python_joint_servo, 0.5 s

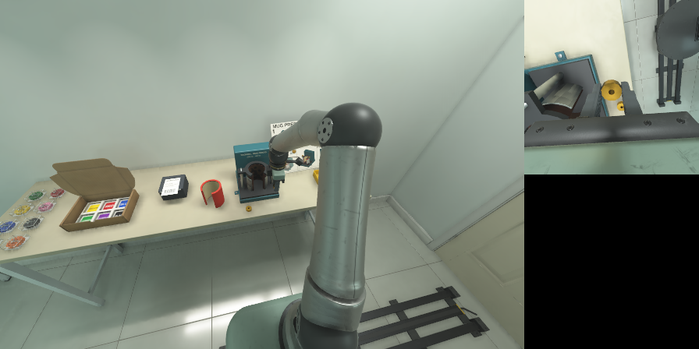R joints 21 31 22 103 -15 48 -75, 551 -40 149, 1 0 -100, -99 12 -1, 28. Torso joints 586. Base. Head -11 43. Camera 14 134 743, 72 -14 -68, -20 -98 0
arm.servo_j([0.370, 0.544, 0.381, 1.800, -0.267, 0.838, -1.309])
arm.gripper.move(0.028)
torso.move(0.586)
base.move(0.000, 0.000, 0.000)
head.move(-0.199, 0.751)

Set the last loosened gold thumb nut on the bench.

arm.servo_j([0.146, 0.679, 0.101, 1.847, -0.109, 0.616, -0.428])
arm.gripper.move(0.000)
